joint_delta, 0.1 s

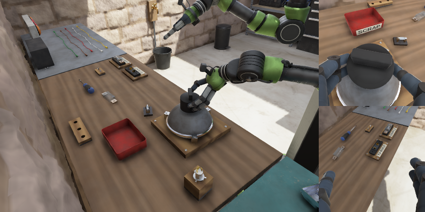R joints 32 -6 125 40 -73 78, 530 -431 283, 62 -44 -65, -57 -82 0, 126, tips 0 -75 146, 12 74 147, -12 74 147. L joints -31 -1 96 32 -45 81, 559 -66 140, 73 -10 -67, -15 -99 -1, 65, tips 0 39 145, 12 -43 147, -12 -43 146. Torso joints 749. Camera 782 540 589, -13 -79 -59, -98 21 -7

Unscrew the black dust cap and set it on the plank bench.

R500500500501500500500 L441508490294574750485t500465488i500531494m500532493
